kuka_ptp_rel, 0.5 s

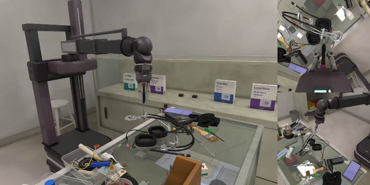R joints 16 253 250 -8 -80 -151, 1022 -306 190, 14 -19 -97, -69 -72 4, 10. Torso joints 629. Camera 1438 -846 396, -61 75 -26, 78 63 -3

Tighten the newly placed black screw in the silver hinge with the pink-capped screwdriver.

PTP_REL {A1 0.20, A2 -0.2, A3 -0.1, A4 0.17, A5 -0.23, A6 52.35}
GRIP(0.0)
